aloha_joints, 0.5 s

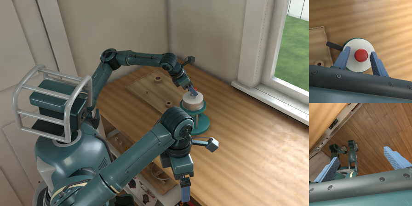R joints -6 141 33 82 -38 111 -159, 353 -327 391, 0 0 -100, 0 -100 0, 110. L joints 123 49 -108 92 90 -74 -135, 581 275 213, 53 1 -85, 4 -100 1, 50. Torso joints 256. Base. Camera 231 -828 1079, 11 77 -63, 98 -20 -7
[2.148, 0.862, -1.877, 1.606, 1.564, -1.291, -2.364, 0.45, -0.101, 2.470, 0.573, 1.432, -0.661, 1.936, -2.776, 1.00, 0.256, 0.000, 0.000, 0.000]

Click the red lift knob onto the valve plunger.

[2.211, 0.847, -1.822, 1.566, 1.618, -1.393, -2.400, 0.54, -0.101, 2.469, 0.573, 1.432, -0.661, 1.936, -2.776, 1.00, 0.256, 0.000, 0.000, 0.000]
